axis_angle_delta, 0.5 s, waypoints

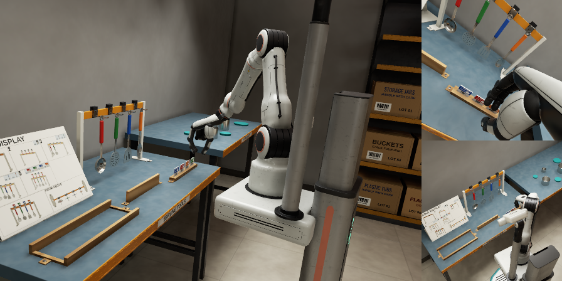R 521 -293 146, 5 -2 -100, 99 10 5, 24, tips 21 44 176, 34 89 178, 9 90 178, -14 57 94, -31 55 85. Base. Camera -292 1181 595, 44 -87 -23, -87 -47 10

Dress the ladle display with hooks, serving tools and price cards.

position: -1.1 -0.1 -2.5; rotation: 0.40 0.16 0.90 3.5; gripper: 2.4; thumb: 0.0 0.0 0.0; index: 0.0 0.1 0.0; middle: 0.0 0.1 0.0; ring: 0.0 0.0 0.0; little: 0.1 0.0 -0.1
base: 0.0 0.0 0.0
